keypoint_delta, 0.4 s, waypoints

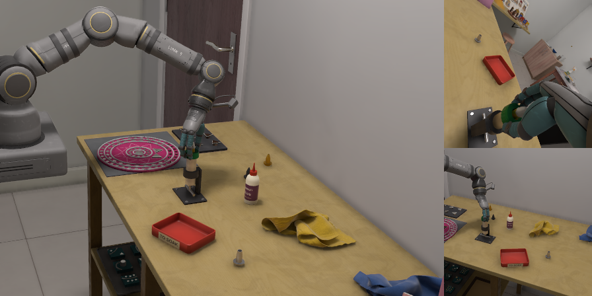R -32 688 1559, 0 100 0, -46 0 -89, 29, tips 13 18 105, 20 60 106, 4 60 105. Base. Camera 1618, 3 39 92, 100 -7 0

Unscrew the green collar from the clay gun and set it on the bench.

R501499500463500489535500512t503528490i498483496m500486495 B500500500
